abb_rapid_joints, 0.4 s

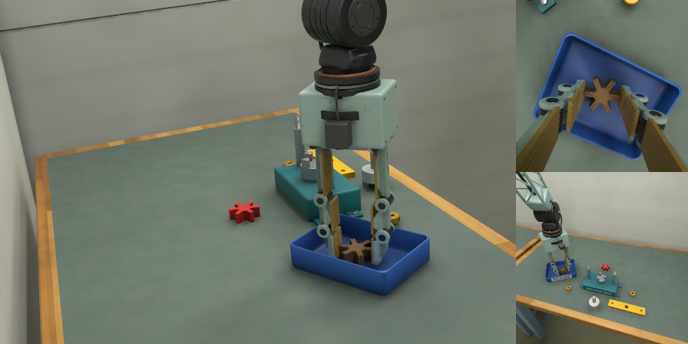R joints -13 47 99 0 34 -35, 816 183 32, 0 0 -100, -75 66 0, 53. Torso joints 153. Camera 1197 1045 510, -25 -90 -35, -95 30 -10
MoveAbsJ [-13.1,47.5,98.9,0.0,33.7,-35.2], vmax, fine, tool0;
g_MoveTo 52.6;
Set_torso [153.3];

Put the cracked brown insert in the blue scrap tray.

MoveAbsJ [-13.1,47.5,99.1,-0.1,33.3,-35.2], vmax, fine, tool0;
g_MoveTo 65.8;
